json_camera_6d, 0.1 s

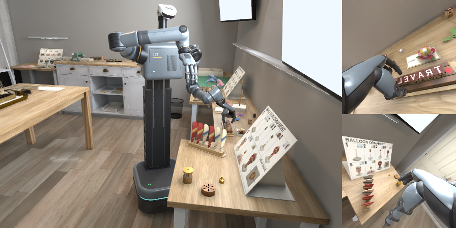R 101 -185 1250, -2 94 34, 28 33 -90, 96, tips 17 -13 122, 29 106 123, 6 107 125, -18 107 121. L 391 47 1618, -4 94 34, -98 3 -18, 22, tips 17 -19 124, 26 -73 125, 6 -43 75, -13 -40 66. Base. Camera 632, 2 -94 -34
{"right": {"position": [0.101, -0.185, 1.250], "rotation": [0.961, -0.073, 0.267, 0.276, 0.332, -0.902], "gripper": 0.096, "thumb": [0.017, -0.013, 0.122], "index": [0.029, 0.106, 0.123], "middle": [0.006, 0.107, 0.125], "ring": [-0.018, 0.107, 0.121]}, "left": {"position": [0.391, 0.047, 1.618], "rotation": [0.179, 0.339, -0.924, -0.983, 0.028, -0.180], "gripper": 0.022, "thumb": [0.017, -0.019, 0.124], "index": [0.026, -0.073, 0.125], "middle": [0.006, -0.043, 0.075], "ring": [-0.013, -0.040, 0.066]}, "base": [0.000, 0.000, 0.000]}

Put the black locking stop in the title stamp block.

{"right": {"position": [0.101, -0.185, 1.250], "rotation": [0.961, -0.073, 0.267, 0.276, 0.332, -0.902], "gripper": 0.096, "thumb": [0.017, -0.013, 0.122], "index": [0.029, 0.106, 0.124], "middle": [0.006, 0.107, 0.125], "ring": [-0.018, 0.107, 0.121]}, "left": {"position": [0.392, 0.046, 1.617], "rotation": [0.174, 0.343, -0.923, -0.984, 0.026, -0.176], "gripper": 0.022, "thumb": [0.017, -0.019, 0.124], "index": [0.026, -0.074, 0.125], "middle": [0.006, -0.044, 0.074], "ring": [-0.013, -0.040, 0.067]}, "base": [0.000, 0.000, 0.000]}
